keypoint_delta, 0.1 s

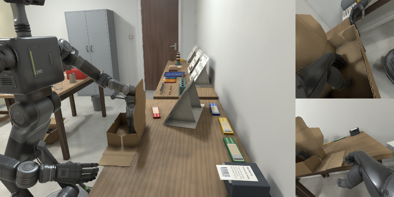R -272 524 718, 42 47 78, 91 -17 -38, 59, tips 15 10 124, 21 84 125, 4 85 125, -13 85 122, -28 87 110. L -121 517 1036, -4 100 -2, -18 1 98, 49, tips 15 -15 124, 22 -79 125, 4 -80 125, -13 -80 122, -28 -81 110. Base. Camera 535, -1 31 95, 100 4 0

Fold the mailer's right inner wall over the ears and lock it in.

R501503501504500499496501503t500500500i500500500m500500500r500499500 L500508499496499507498501498t500498500i500500500m500492502r500500500l500500500 B500500500
